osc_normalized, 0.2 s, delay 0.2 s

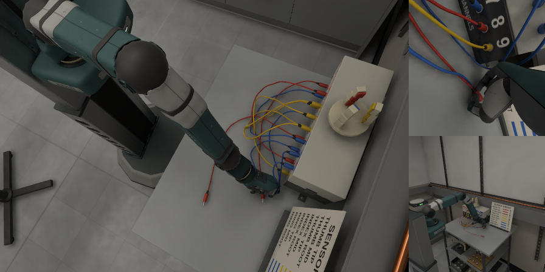R 671 -190 -1, 8 -39 -92, 98 19 1, 0, tips 18 36 106, 18 60 107, 6 43 65. Base. Camera 642 -305 945, -22 25 -94, 94 33 -13

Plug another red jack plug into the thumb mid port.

[-0.055, 0.013, 0.089, 0.000, 0.000, 0.000, 1.00, -0.004, 0.006, -0.003, -0.001, -0.008, -0.005, 0.000, 0.006, -0.008, 0.000, 0.000, 0.000]
